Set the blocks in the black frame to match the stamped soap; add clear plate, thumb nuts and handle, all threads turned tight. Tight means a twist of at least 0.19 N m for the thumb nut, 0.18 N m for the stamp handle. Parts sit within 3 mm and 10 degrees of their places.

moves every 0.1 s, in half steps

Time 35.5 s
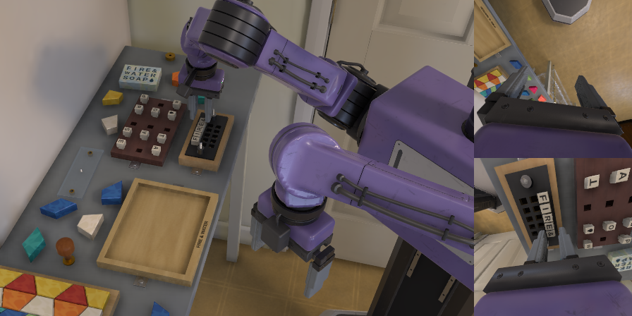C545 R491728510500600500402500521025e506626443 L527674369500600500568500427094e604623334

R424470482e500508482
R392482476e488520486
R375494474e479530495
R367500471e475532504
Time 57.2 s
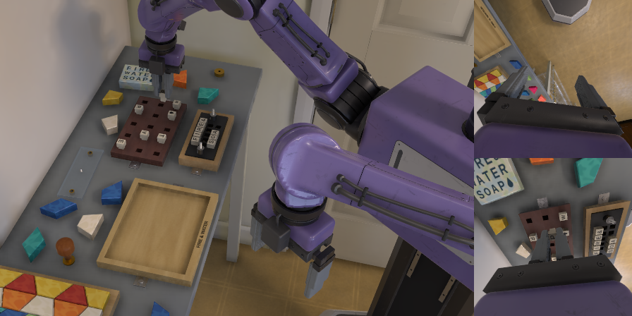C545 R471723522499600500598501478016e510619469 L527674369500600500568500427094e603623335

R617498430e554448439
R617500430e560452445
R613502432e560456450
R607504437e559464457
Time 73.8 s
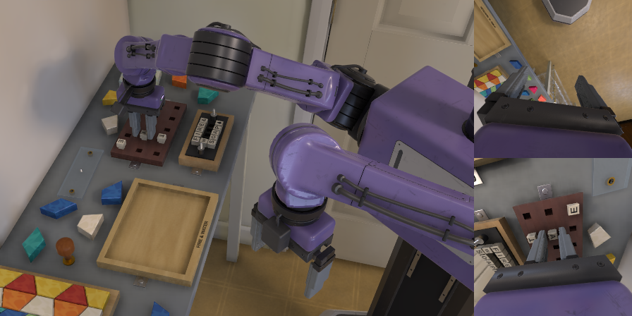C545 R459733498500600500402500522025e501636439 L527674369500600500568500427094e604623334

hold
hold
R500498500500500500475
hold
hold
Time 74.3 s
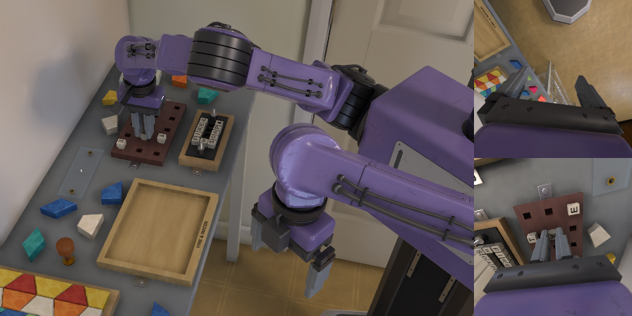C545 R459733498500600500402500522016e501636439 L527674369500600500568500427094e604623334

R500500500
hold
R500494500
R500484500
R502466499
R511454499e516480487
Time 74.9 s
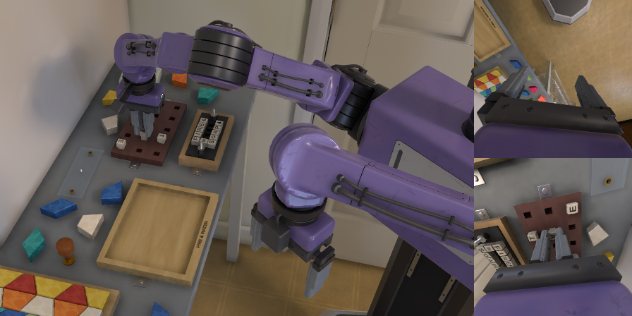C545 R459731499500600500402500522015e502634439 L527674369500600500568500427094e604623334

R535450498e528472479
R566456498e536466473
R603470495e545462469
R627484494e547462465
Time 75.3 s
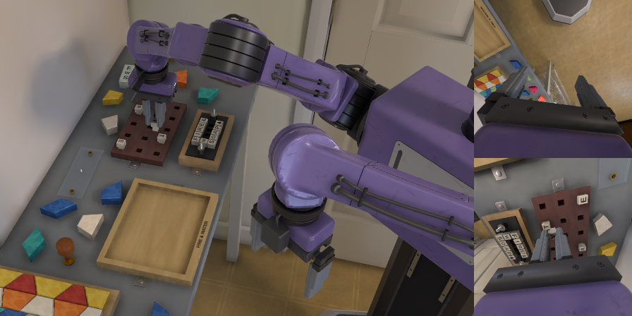C545 R468723498499600500402499522015e507629435 L527674369500600500568500427094e604623335

R638496493e546468468
R631504494e540474473
R601514496
R565524496
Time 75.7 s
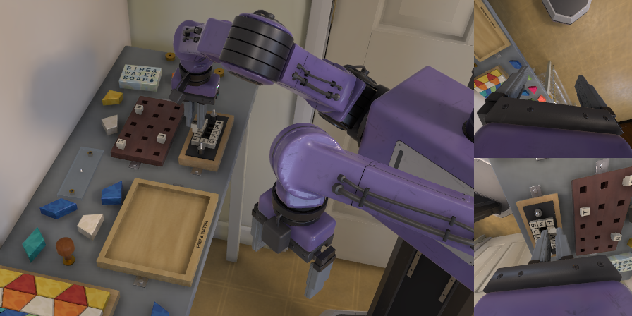C545 R490723497499600500402499522015e515624430 L527674369500600500568500427094e604623335

R533530499
R513528500
R503522501
R500514500
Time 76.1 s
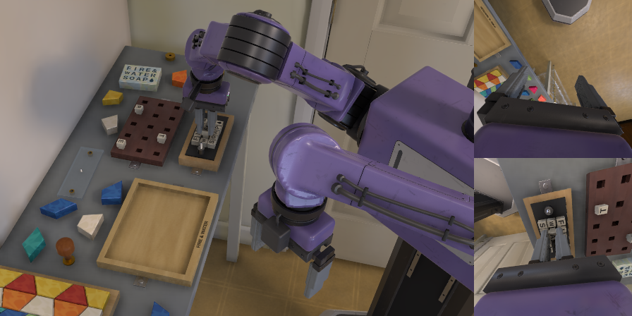C545 R494728497500600500402500522015e513624431 L527674369500600500568500427094e604623335

R500510500
R502508499
hold
R500504500
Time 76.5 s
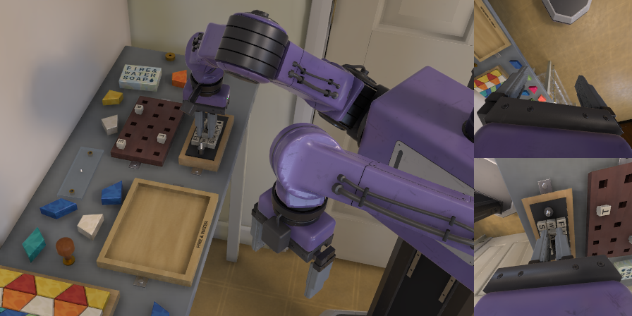C545 R495730497500600500402500522015e513625432 L527674369500600500568500427094e604623334

hold
hold
hold
R500504500
R500508500
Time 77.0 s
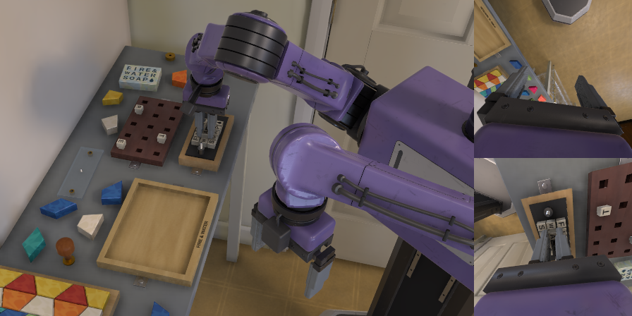C545 R494730497500600500402500522015e512625432 L527674369500600500568500427094e604623334

hold
R500504500500500500510
hold
hold
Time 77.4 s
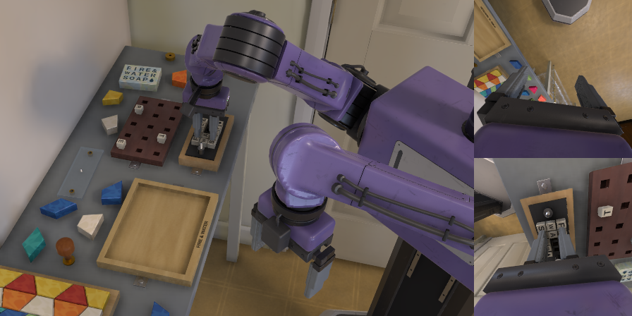C545 R494731497500600500402500522025e512625433 L527674369500600500568500427094e604623335

hold
hold
R500494500
R499486498
R490474498
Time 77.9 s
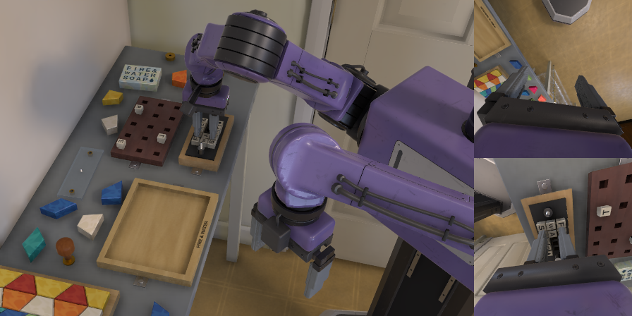C545 R494730497500600500402500522025e512625432 L527674369500600500568500427094e604623335

R477466498e509498487
R441472498e496508493
R405484498e481518503
R385502498e467526514
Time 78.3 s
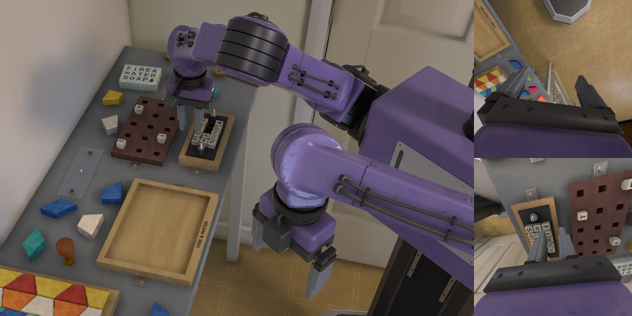C545 R483725497500600500402500522025e512625431 L527674369500600500568500427094e604623334

R386514497e462530522
R416528498e465530520
R450538498e471528517
R479536499
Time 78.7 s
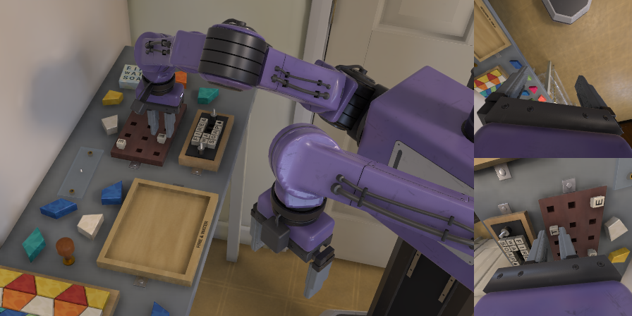C545 R469730496501600500402501522025e506631434 L527674369500600500568500427094e604623334

R496528500
R500516500
hold
hold
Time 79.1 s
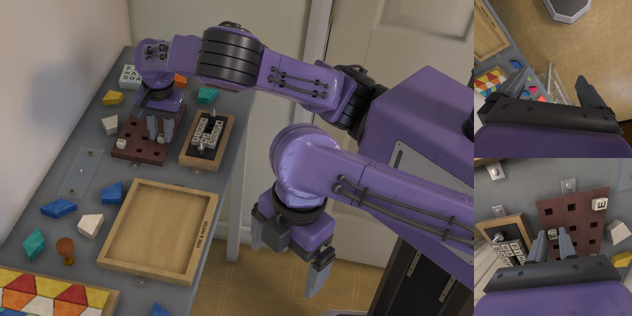C545 R469733496500600500402500522025e504632435 L527674369500600500568500427094e604623334

hold
R500500500500500500475
hold
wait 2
R502498499
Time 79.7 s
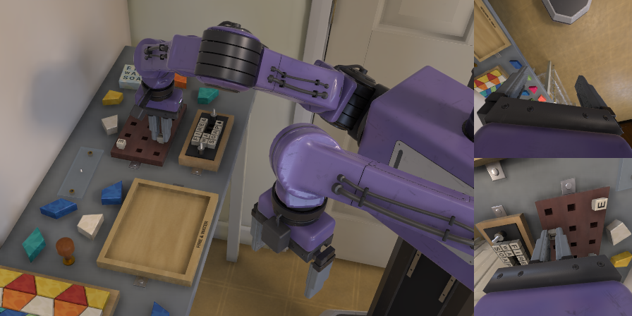C545 R469733496500600500402500522015e504633435 L527674369500600500568500427094e604623334

R502492499
R500484500
R500470500500498500500
R502458499500494500500
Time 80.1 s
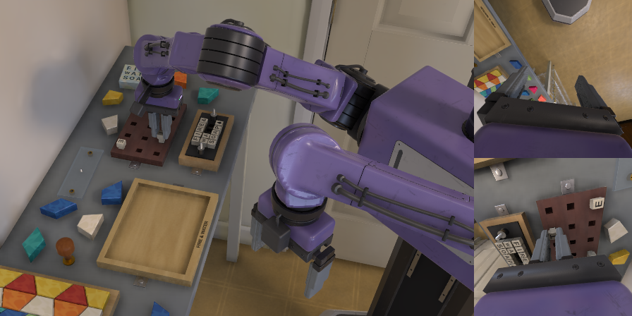C545 R469730496500600500402500521015e505631435 L527674369500600500568500427094e604623334

R509452500500474500500e522478491
R517454503500448500500e523476493
R527468504500412500500e521474498
R532482506500386500500e521472505
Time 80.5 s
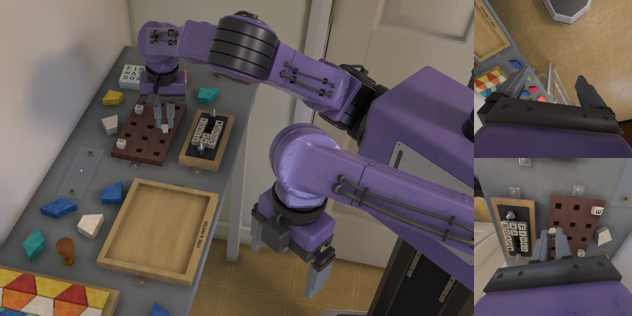C545 R472723497500600500401500485015e509627434 L527674369500600500568500427094e604623335

R538494508500372500500e519472511
R539498507500366500500e519472515
R539498507500364500500e520470517
R541500506500362500500e521470519
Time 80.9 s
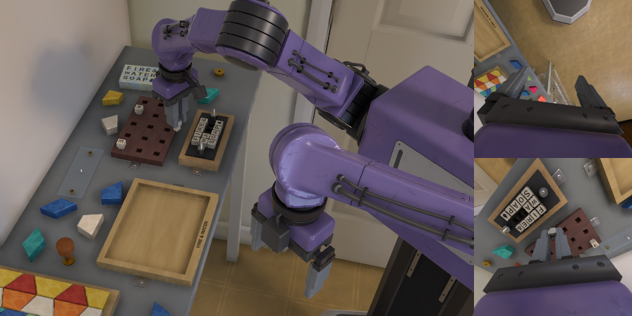C545 R479722498500600500442499418015e513622436 L527674369500600500568500427094e604623334

R541500506500362500500e522470522
R542500508502364499500
R539500507502364499500
R539500507502364499500e530466532
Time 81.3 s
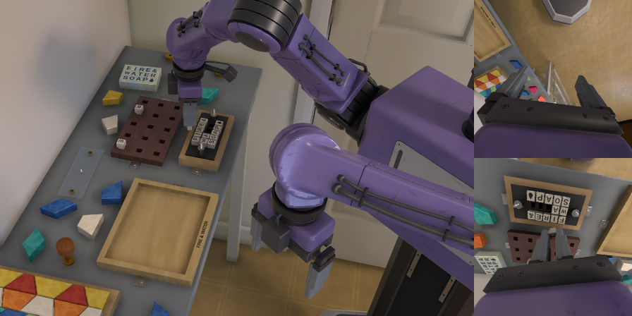C545 R486722499500600500521500402015e517616441 L527674369500600500568500427094e604623334

R539500507500362500500e531466536
R539500507500364500500e533466539
R539500507500370500500e535466543
R534504505502384499500
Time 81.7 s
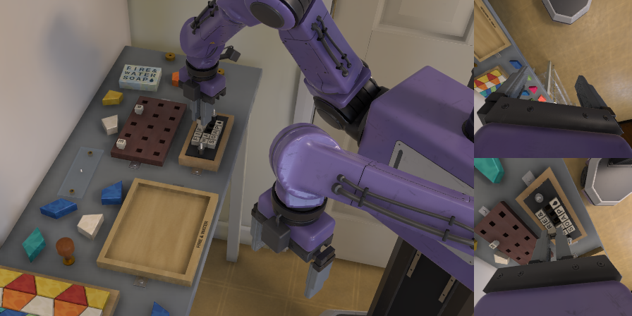C545 R493723500500600500585500448015e523610448 L527674369500600500568500427094e604623334

R525514505502414499500
R514526502500446500500
R507528501500474500500
R502526499
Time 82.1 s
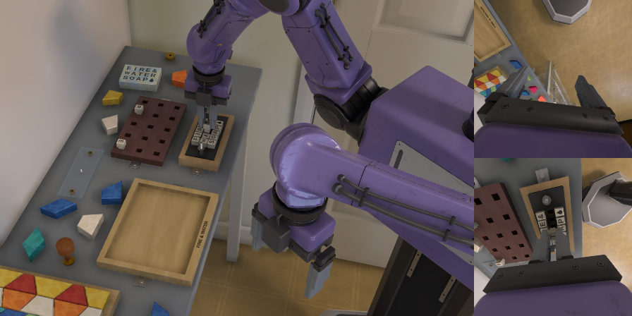C545 R495727501500600500597500478015e525607455 L527674369500600500568500427094e604623334

R500518500
R500514500
R502510499500500500500
R502508499
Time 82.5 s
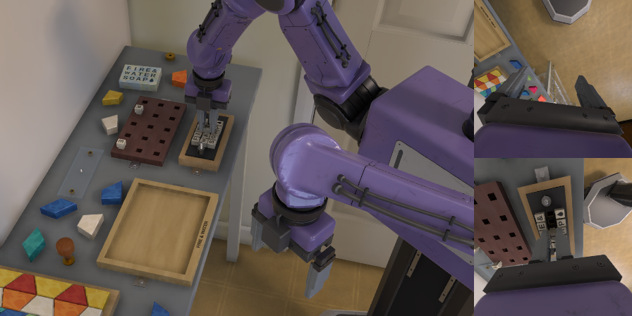C545 R495729501500600500598500478015e523608457 L527674369500600500568500427094e604623334

R500506500
R500504500
hold
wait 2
R500504500
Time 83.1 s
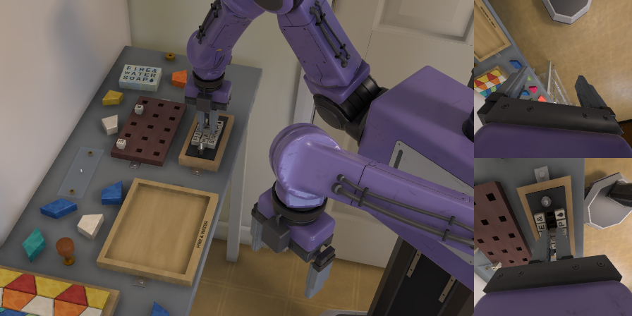C545 R495730501500600500598500478015e523608457 L527674369500600500568500427094e604623334

R500508500
R500510500
R500506500500500500510
hold
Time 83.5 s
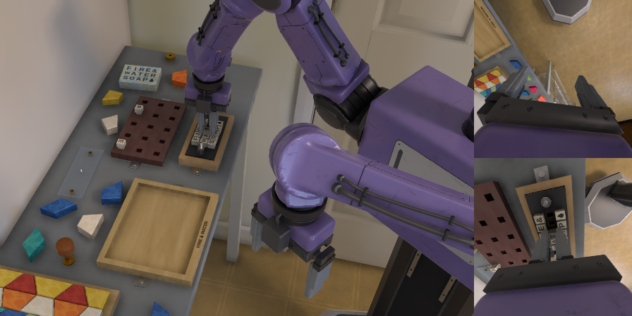C545 R495731501500600500598500478026e522609458 L527674369500600500568500427094e604623334

hold
hold
R500498500
R500492500
R500484500
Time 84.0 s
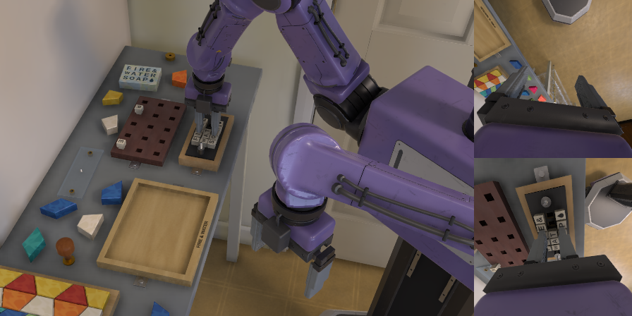C545 R495731501500600500598500478025e522609458 L527674369500600500568500427094e604623334

R492474497
R479468495e505500470
R443472489
R410484481
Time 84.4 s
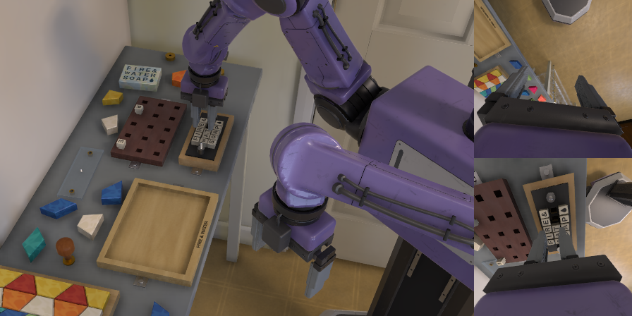C545 R492726500500600500598500478025e523609454 L527674369500600500568500427094e604623334

R379494474
R365500472e446542487
R359500470500498500500e443548489
R359502470e441554494
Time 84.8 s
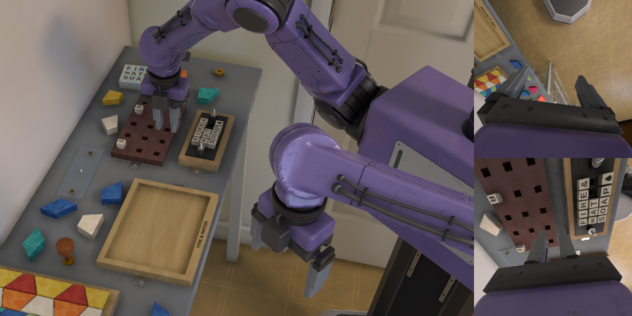C545 R469725496501600500598499478025e515615451 L527674369500600500568500427094e604623334

R369506472e445554501
R385514475e447554506
R419528482e457546508
R453538490e467538510
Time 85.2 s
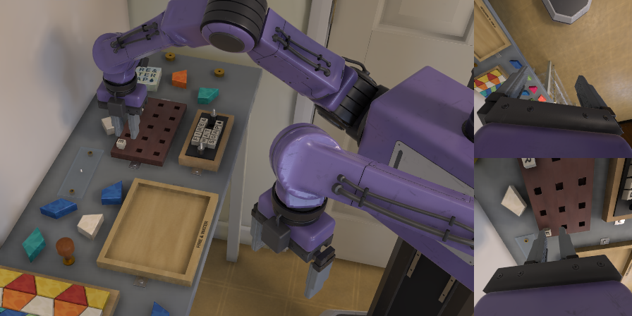C545 R449727491501600500598499479025e505625451 L527674369500600500568500427094e604623334

R481538498e479526508
R496528500
R500516500
hold
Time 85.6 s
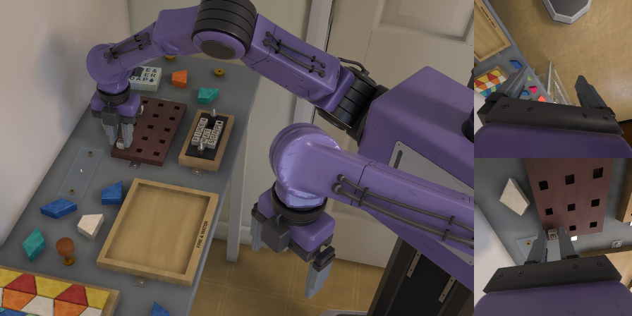C545 R447733490500600500598500479025e502628452 L527674369500600500568500427094e604623334

hold
hold
R500498500500500500475
hold
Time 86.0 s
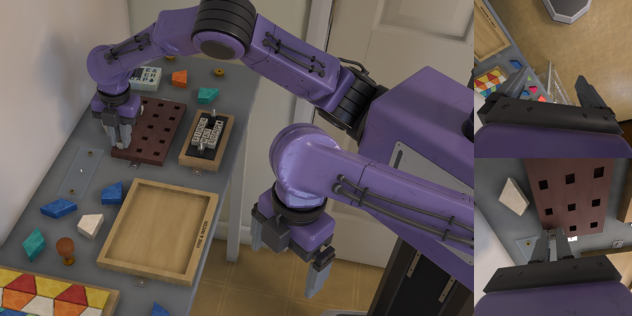C545 R446733490500600500598500479016e502628452 L527674369500600500568500427094e604623335

hold
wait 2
R500494500
R500486500
R503468501500502500500
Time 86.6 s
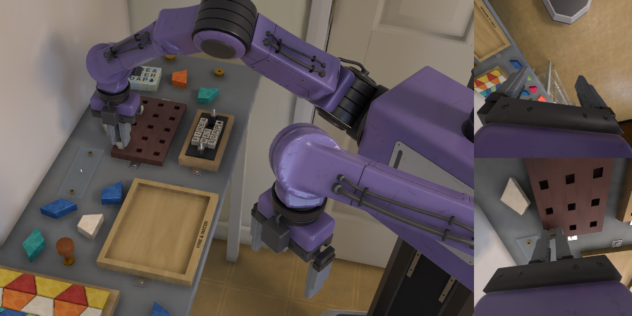C545 R446732490500600500598500479015e503628452 L527674369500600500568500427094e604623335

R505456502500506500500
R517450503500526500500
R531456509500552500500e522476478
R549470513500588500500e521482467
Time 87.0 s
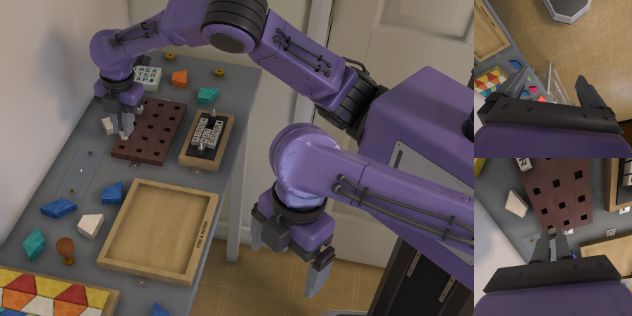C545 R450724491500600500592500460015e506624450 L527674369500600500568500427094e604623335

R563482518500614500500e520488463
R571492520500630500500e518492464
R574496523499634498500e514496466
R576500522499636498500e511498468
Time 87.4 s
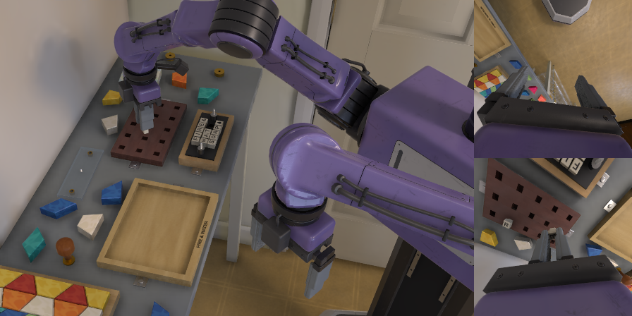C545 R462722495500600500538500407015e510622444 L527674369500600500568500427094e604623335

R576500522499636498500e510500470
R575500520500636500500e511502472
R573500521500636500500e508502476
R575500520500636500500e507504479
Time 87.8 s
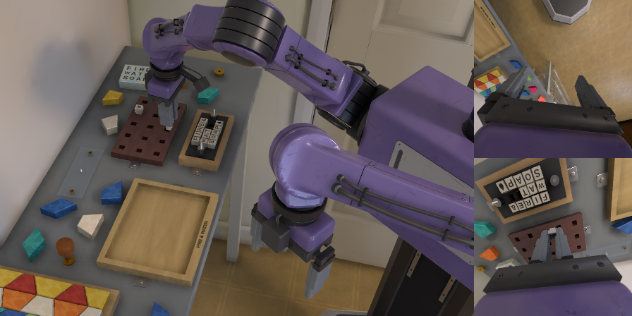C545 R475722499499600500457500410015e512622439 L527674369500600500568500427094e604623334

R576500522499636498500e504504485
R576500522499636498500e504504487
R574500523499636498500e502504490
R571502520502630499500e498506492
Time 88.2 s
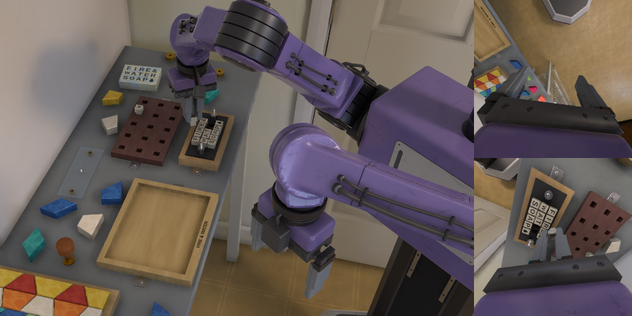C545 R488722503500600500404500471015e512622436 L527674369500600500568500427094e604623335

R564504519502616499500e496506496
R547514514502586499500e490508503
R529524508500554500500e487510509
R513528504500526500500
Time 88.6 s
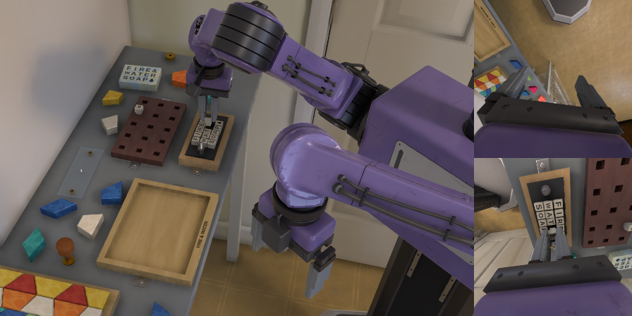C545 R496725505500600500402500520015e511623436 L527674369500600500568500427094e604623334

R505526502
R502520499
R502514499
R500510500
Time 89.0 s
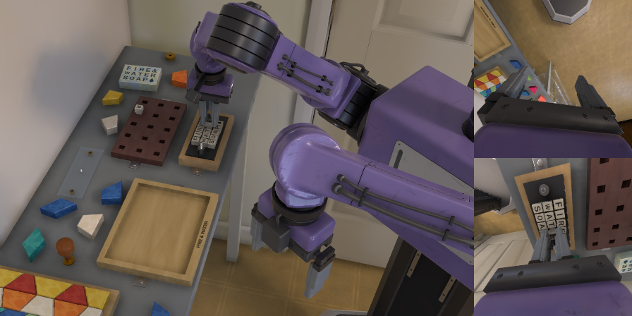C545 R496729505500600500402500522015e509625438 L527674369500600500568500427094e604623334

R500508500
R500506500
hold
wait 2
R500504500
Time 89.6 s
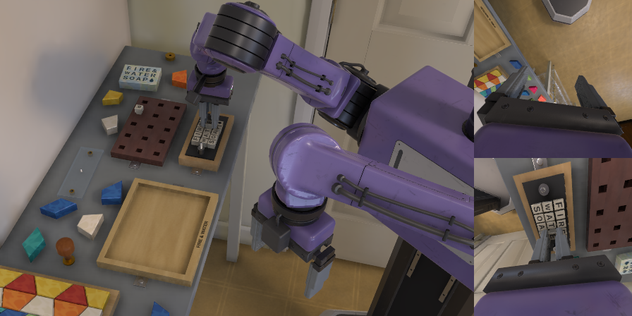C545 R496730505500600500402500522015e509625439 L527674369500600500568500427094e604623334

R500508500
R500510500
R500506500500500500510
hold
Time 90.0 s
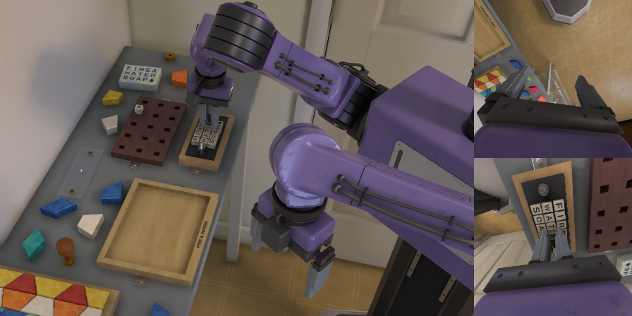C545 R496731505500600500402500522024e508625439 L527674369500600500568500427094e604623334

hold
hold
hold
R500494500
R500486500
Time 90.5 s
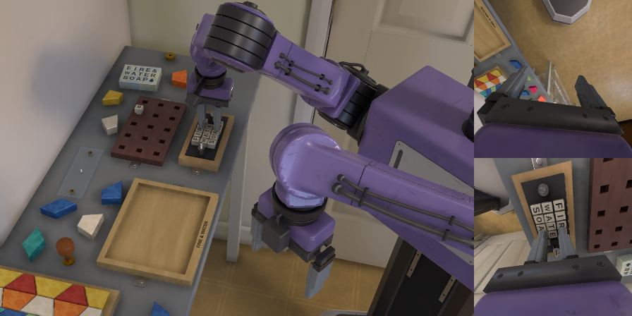C545 R496731505500600500402500522025e508625439 L527674369500600500568500427094e604623334

R495474503
R483468506
R453472517e493506504
R420482529e479518520
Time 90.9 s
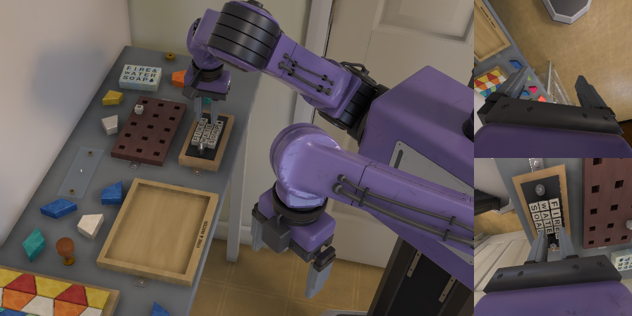C545 R493726506500600500402500522025e509624439 L527674369500600500568500427094e604623334

R394494538e463528537
R377500544e458534550
R370500548e455538558
R372500549e457542562
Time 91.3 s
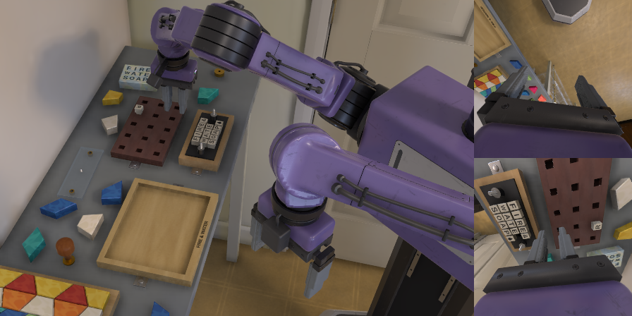C545 R473725514501600500402501522025e502630446 L527674369500600500568500427094e604623334

R383506543e462544562
R400516537e466544557
R430530526e475540544
R460538514e480532528
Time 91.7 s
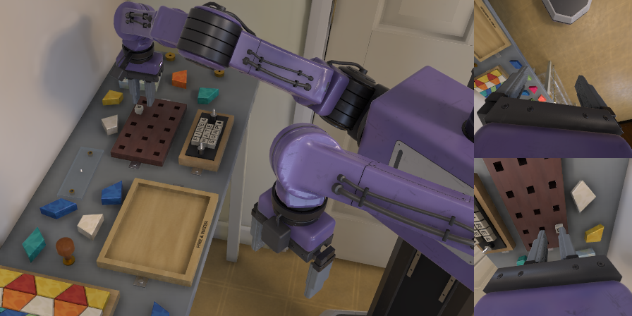C545 R455728520501600500402501522025e496637456 L527674369500600500568500427094e604623334

R485536505e488522513
R496526500
R502514499
R502506499
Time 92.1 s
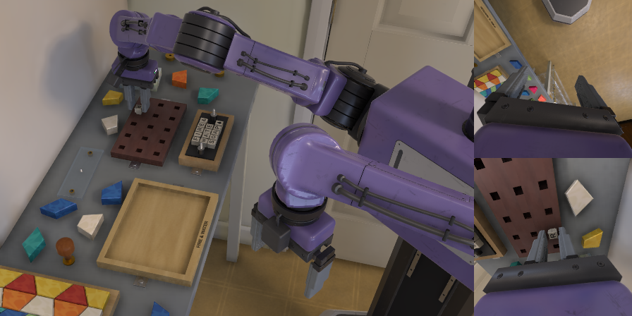C545 R453733521500600500402500522025e494641458 L527674369500600500568500427094e604623334

hold
hold
R500500500500498500475
hold
